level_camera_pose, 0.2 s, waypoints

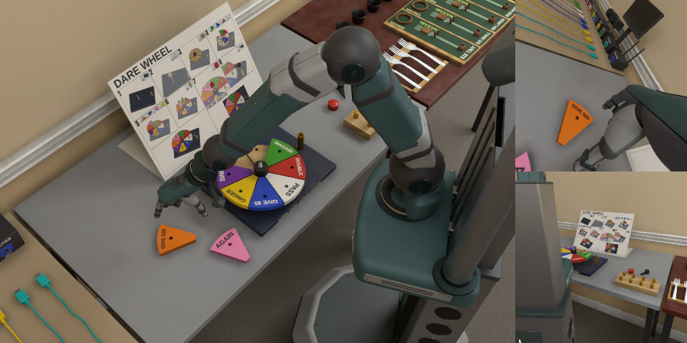R -188 1137 774, 3 100 4, -100 3 -2, 67, tips 15 -9 124, 15 103 125, 6 43 74. Base. Camera 1224, 0 78 62, 100 1 0
R453784444503600504400503498067t500500500i500500500m500500500 B500500500

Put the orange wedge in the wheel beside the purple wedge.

R450787437503600509401504488067m499500500
